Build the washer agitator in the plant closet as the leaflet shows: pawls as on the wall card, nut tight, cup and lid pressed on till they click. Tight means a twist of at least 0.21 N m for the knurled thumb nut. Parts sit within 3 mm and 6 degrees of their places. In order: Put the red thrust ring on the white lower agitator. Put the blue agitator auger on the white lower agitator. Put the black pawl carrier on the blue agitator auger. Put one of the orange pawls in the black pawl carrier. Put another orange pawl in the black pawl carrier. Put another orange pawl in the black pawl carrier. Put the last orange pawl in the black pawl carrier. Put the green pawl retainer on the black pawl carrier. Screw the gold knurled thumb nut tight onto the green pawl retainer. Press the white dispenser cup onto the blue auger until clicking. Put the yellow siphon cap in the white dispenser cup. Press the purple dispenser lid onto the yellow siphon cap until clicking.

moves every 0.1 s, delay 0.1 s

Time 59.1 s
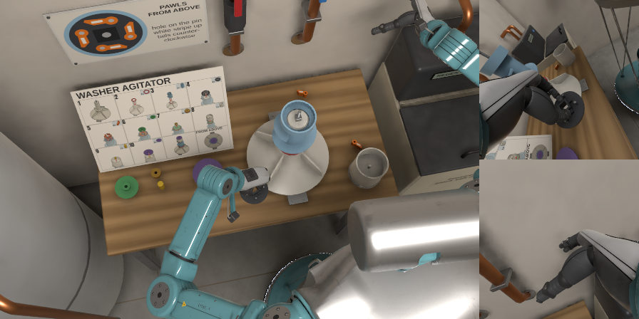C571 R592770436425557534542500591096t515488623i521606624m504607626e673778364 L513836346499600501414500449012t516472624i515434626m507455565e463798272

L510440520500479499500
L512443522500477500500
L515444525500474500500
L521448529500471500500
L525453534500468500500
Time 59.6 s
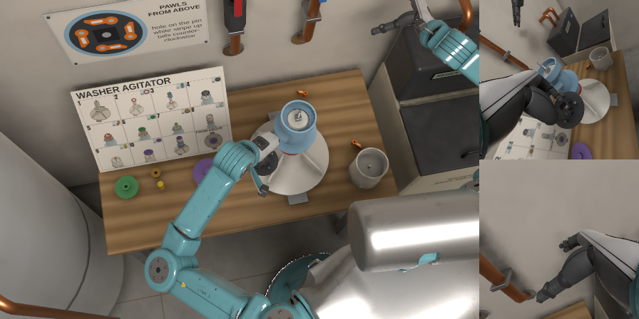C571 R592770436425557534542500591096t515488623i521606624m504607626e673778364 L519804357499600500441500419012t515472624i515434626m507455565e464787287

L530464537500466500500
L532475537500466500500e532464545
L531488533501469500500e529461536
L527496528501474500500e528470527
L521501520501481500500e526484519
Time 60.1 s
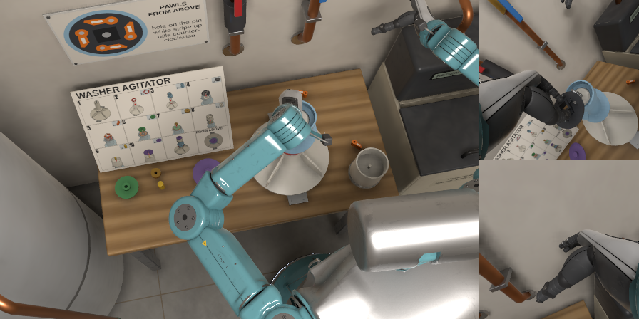C571 R592771436425557534542500591096t515488623i521606624m504607626e673778364 L533788373499600499491499400012t515472624i515434626m507455565e480770311

L515503514501487500500e520490513
L507503508e509494506
L502502503
hold
L500500499500500500500
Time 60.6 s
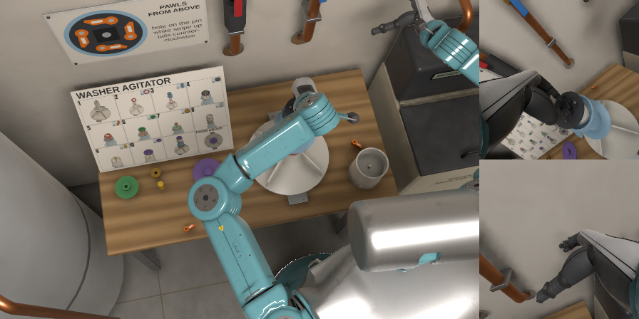C571 R592771436425557534542500591096t515488623i521606624m504607626e673778364 L541788381500600500516500401012t515472624i515434626m507455565e488764317

hold
L500500500
L500503502
L500507504
L500512504499500499500
L500515502
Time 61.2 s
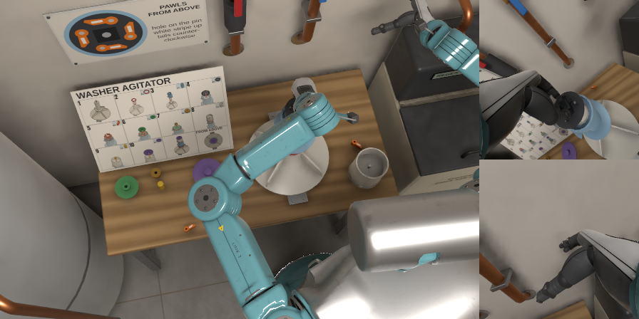C571 R592770436425557534542500591096t515488623i521606624m504607626e673778364 L541789382500600500516500401012t515472624i515434626m507455565e489765317

L500516501
L500514500
L500511500
L500508500
L500506500
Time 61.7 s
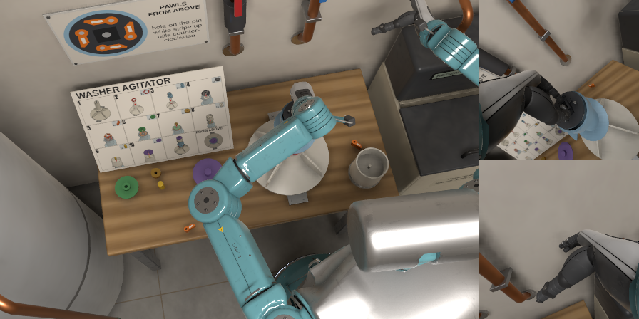C571 R592770436425557534542500591096t515488623i521606624m504607626e673778364 L541797383500600499516499401012t515472624i515434626m507455565e488769317

L500505500
L500506500
L500507500
L500507500
L500507500
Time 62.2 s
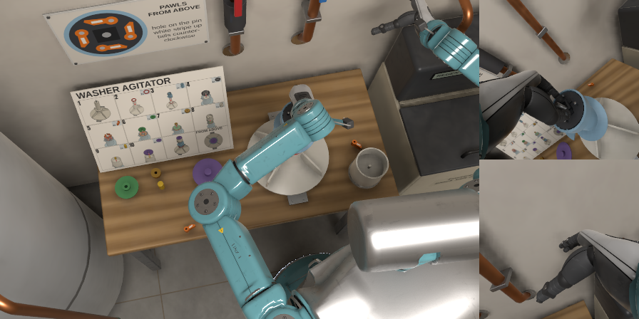C571 R592770436425557534542500591096t515488623i521606624m504607626e673778364 L541800383500600499516499401012t515472624i515434626m507455565e488771316

L500506500
hold
hold
Lt500495499i501507498
L500500500500499500500t500498500i500502500
L501500500500500500500t500501500i500499500
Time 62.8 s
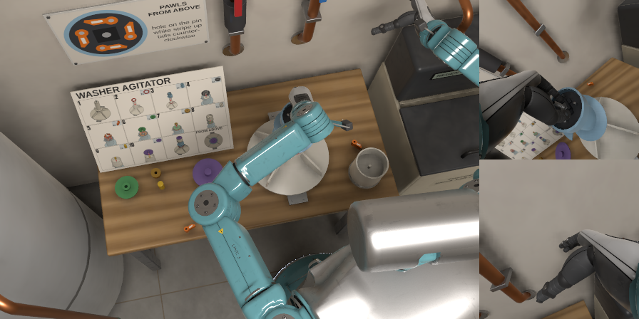C571 R592770436425557534542500591096t515488623i521606624m504607626e673778364 L541802383500600500516499401013t515473624i515435626m507455565e488773316

Lt500501500i500498500
L500500500t500502500i500498500
L500499500500499500500t500503500i500497500
L500492500500500500500t500504500i500496500
L500484500t500502500i500497500
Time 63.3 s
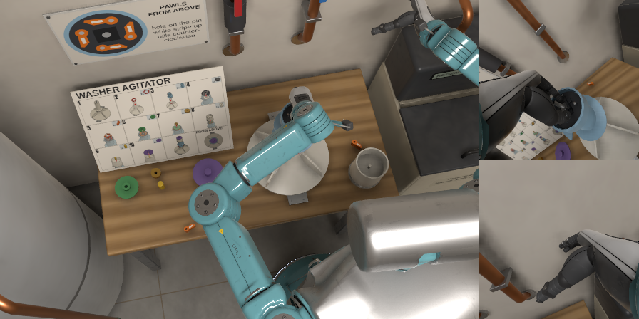C571 R592770436425557534542500591096t515488623i521606624m504607626e673778364 L541802383500600499517499401017t514475624i515432626m507455565e488773316

L500478500m500501503
L500476500m500501505
L500478500t501499500m500500506e500484503
L500484500i500501500m500500503
L499491500m500500502
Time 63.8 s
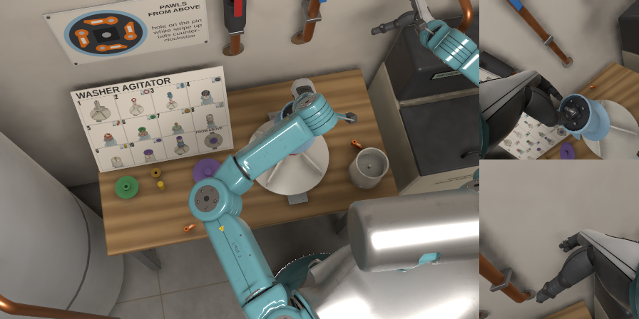C571 R592770436425557534542500591096t515488623i521606624m504607626e673778364 L541791383500600500516500401019t515476624i515429626m507456570e489767317

Lm499500502
L500499500
Lm500500502
Lm500500502
Rm500499500 Lm500500502
Ri498500500m500482499
Ri496500500m500456487 Lm500500501
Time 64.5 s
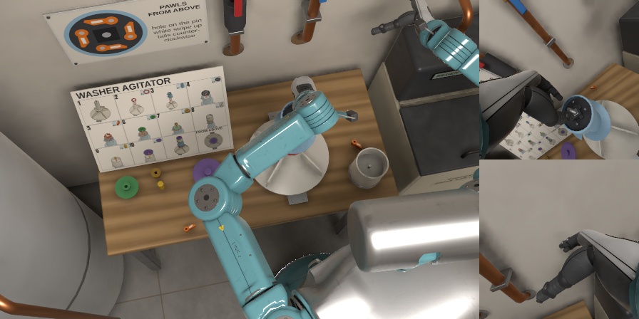C571 R592770436425557534542500591096t515488623i521606624m504606626e673778364 L541789383500600499516499401018t515476624i515430626m506457573e489765317

Ri495500499m501443463
Ri496500499m502458455
Rm502480466
Ri499501500
Rm500498493
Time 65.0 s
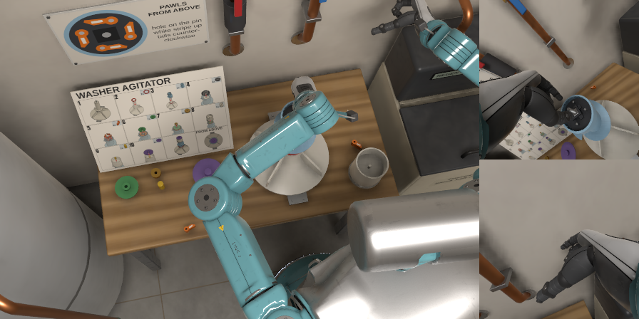C571 R592770436425557534542500591072t516488623i516605623m506545580e673778364 L541789383500600499516499401017t515476624i515430626m506457574e489765318

Rm500499495
hold
R496503499499498497500t500505502i500494502 L492500499501497498500
R487509496497494493500t500511502i500489502 L479501496502492494500
R480520496496490489500t499511501i499489501 L463502492503485489500
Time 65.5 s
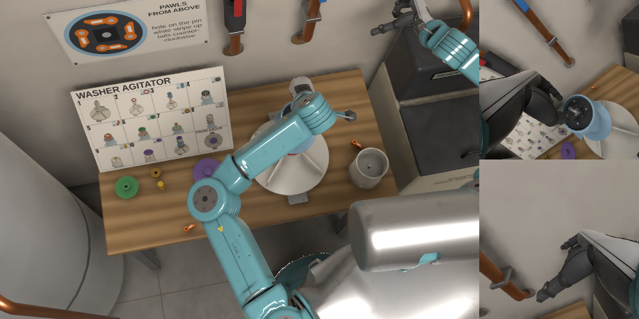C571 R591772436426560532540500592068t516490624i516603625m506543574e673778364 L539789382502600501519500402017t515476624i515430626m506457574e488765317

R477535498496489487500t499512500i499489500 L448504489505478485500
R477547500497489487500t500510500i500490500 L439505487507474483500
R479553502497490487500t500511500i500488500 L434507487510473483500
R481556503497491488500t500512500i500489500 L433510487512473484500e465525450
R482557504498491489500t500511500i500489500 L433512486513473485500e470523448
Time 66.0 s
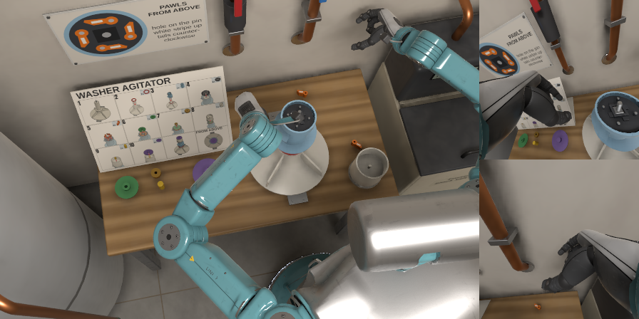C571 R580794435438577514521500598041t515508625i515584626m506543574e664784368 L510792378527594520558500419017t515476624i515430626m506457574e470777301

R482557503499491489500t500509500i500488500 L434513486514473486500e477523448
R483558503499492489500t500509500i500488500 L436514486515473488500e484522449
R483558503500492489500t500509500i500492500 L437515486517472490500e490521451
R483558502500492490500t500510500i500494500 L438515486518472491500e495520455
R483559501500492490500t500502499i500494499 L445515487517475493500e499518462
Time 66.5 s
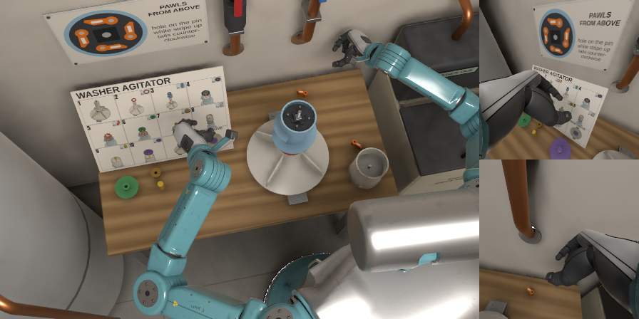C571 R571825437453588503505500600019t515522625i515569626m506543574e654793369 L476798372528576559590500457017t515476624i515430626m506457574e458789274

R483558501500492489500t501509498i502486497m500500498 L453513488515478496500e502515471
R483556500501493489500t500501500i500499500m500501500 L464511490513482498500e504513480
R484553499501493490500t501509498i501494498m500500499 L474508493510486499500
R485548499501493491500t500498501i499506502m500500501 L485505496506492500500
R487540499502494492500t499499501i499504501 L494502499502496500500
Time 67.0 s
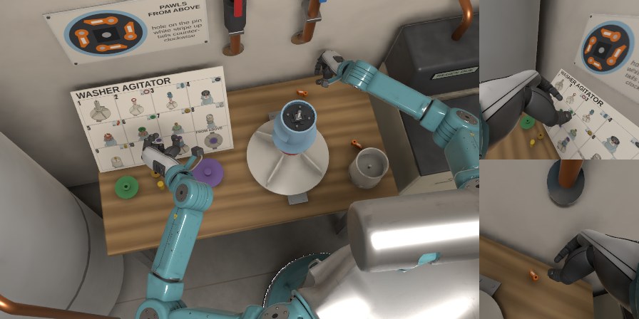C571 R563855437470596497491500600006t516531623i516560624m506543573e639801369 L455803368510558581599500488017t515476624i515430626m506457574e458796259

R490531498502495494500t499497501 L499501500500499500500
R493522498501496496500
R496512499501498497500
R498505500
R499501500500500500500
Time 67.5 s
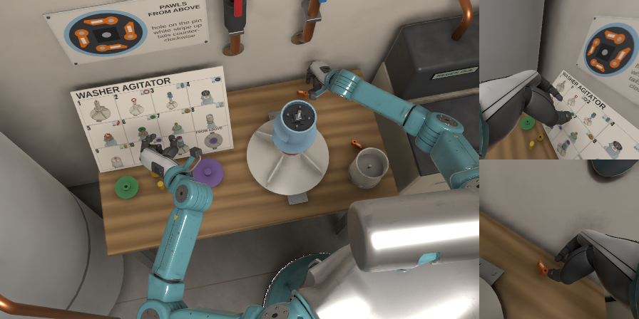C571 R559868436480598497484500599011t515528624i515565626m506543574e629804368 L454803368508557582599500490017t515476624i515430626m506457574e459797259

hold
hold
R498507498
R496514496
R495517496e491502498
